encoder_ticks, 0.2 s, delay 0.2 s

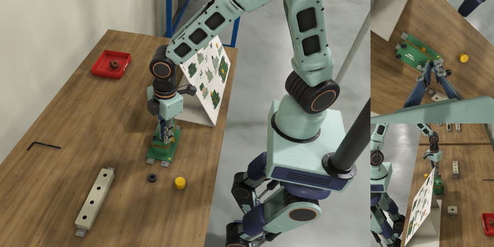R joints -32 21 -21 121 12 40 132, 424 92 102, 1 0 -100, -77 64 0, 10. Torso joints 409. Base. Camera 254 703 822, 12 -68 -72, -98 -21 3
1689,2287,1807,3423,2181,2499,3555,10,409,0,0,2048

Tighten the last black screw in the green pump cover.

1691,2287,1809,3425,2181,2497,3549,25,409,0,0,2048
